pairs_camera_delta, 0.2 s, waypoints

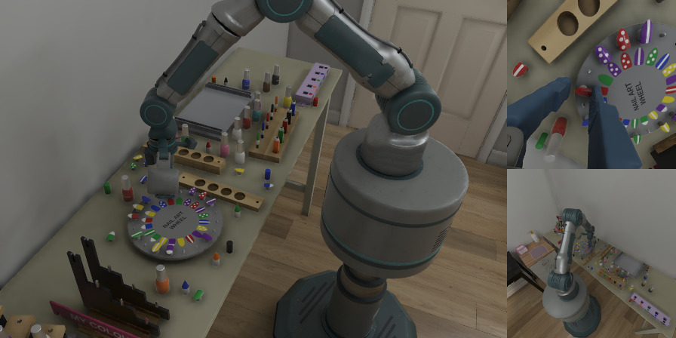R -222 60 1190, -3 81 58, 20 58 -79, 34. Base. Camera 1672, 5 -76 -64

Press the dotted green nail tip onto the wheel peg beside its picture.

position x=+0 y=-2 z=-3 rotation rx=-0.1 ry=+0.0 rz=-0.1
